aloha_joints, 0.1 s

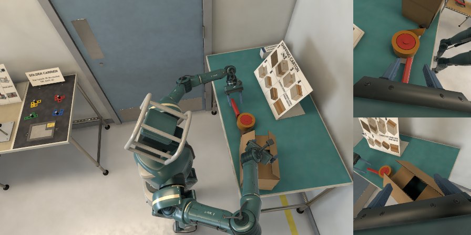R joints 125 29 -120 114 -107 38 61, 504 -12 306, 56 43 -71, 61 -79 0, 110. L joints 41 57 -33 59 -73 91 -94, 488 404 108, 7 -70 -71, -99 -10 0, 60. Torso joints 446. Base. Camera 144 -478 1468, -3 53 -85, 99 -13 -11
[0.720, 0.987, -0.585, 1.034, -1.276, 1.591, -1.639, 0.55, 2.182, 0.510, -2.094, 1.993, -1.864, 0.655, 1.066, 1.00, 0.446, 0.000, 0.000, 0.000]

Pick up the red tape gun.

[0.769, 0.943, -0.608, 0.878, -1.310, 1.634, -1.758, 0.55, 2.183, 0.511, -2.094, 1.995, -1.866, 0.655, 1.067, 1.00, 0.446, 0.000, 0.000, 0.000]
